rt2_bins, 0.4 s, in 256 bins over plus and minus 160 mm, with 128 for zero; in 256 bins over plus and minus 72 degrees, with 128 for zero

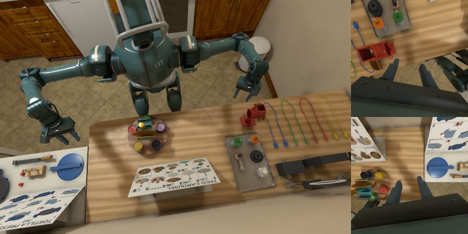R 408 -369 1144, 33 7 -94, 21 -98 1, 41. L 260 476 1061, 18 -11 -98, -47 -88 1, 54. Base. Camera 660 87 1920, -36 3 -93, 12 99 -2

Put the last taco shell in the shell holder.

0 128 128 128 128 128 128 161 112 193 95 128 128 147 130 128 128 128
